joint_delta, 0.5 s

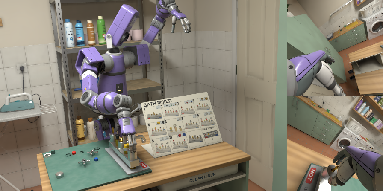R joints 62 30 -28 60 19 -71 37, 633 -371 129, 0 0 -100, 86 -50 0, 47, tips 15 16 125, 24 78 126, 7 78 126, -10 43 58. L joints 16 133 35 96 125 -82 28, 348 279 616, 0 0 -100, -100 0 0, 96, tips 15 12 123, 21 -106 124, 4 -106 125, -13 -107 122. Torso joints 527. Base. Camera 1715 -1160 704, -75 61 -24, 64 76 -7

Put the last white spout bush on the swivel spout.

R539518491536524437496503t500499500i500501500m500501500r500498508 L499500500500500500500500 B500500500
